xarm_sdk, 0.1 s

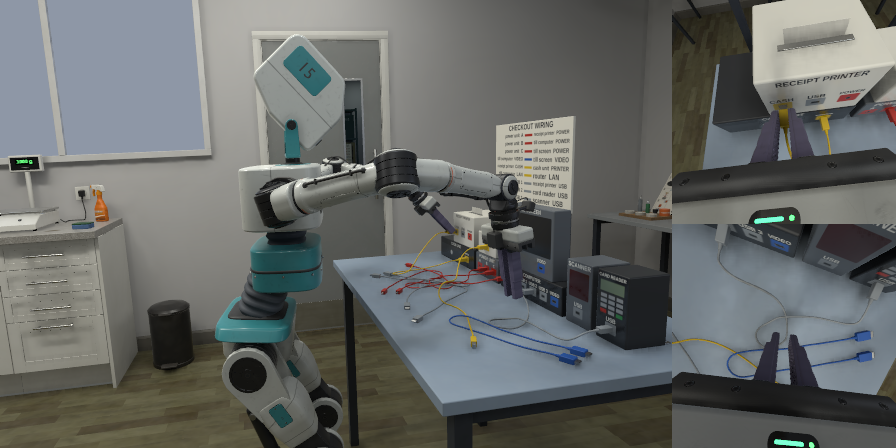R 607 -238 91, 14 4 -99, 34 -94 1, 16. L 614 423 134, 66 12 -74, 18 -98 0, 15. Base. Camera 191 -1325 444, -1 99 -15, 100 0 -5
right.set_servo_cartesian([606.6, -238.5, 90.6, 179.4, -8.3, 20.0])
right.set_gripper_position(106)
left.set_servo_cartesian([614.1, 422.8, 133.7, 179.6, -42.3, 10.7])
left.set_gripper_position(98)
base.move(0.0, 0.0, 0.0)

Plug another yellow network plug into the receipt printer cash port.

right.set_servo_cartesian([607.2, -238.4, 90.0, 179.5, -8.3, 20.0])
left.set_servo_cartesian([628.0, 424.5, 132.7, 179.7, -42.6, 10.6])
left.set_gripper_position(0)
base.move(-0.2, 0.0, 0.0)
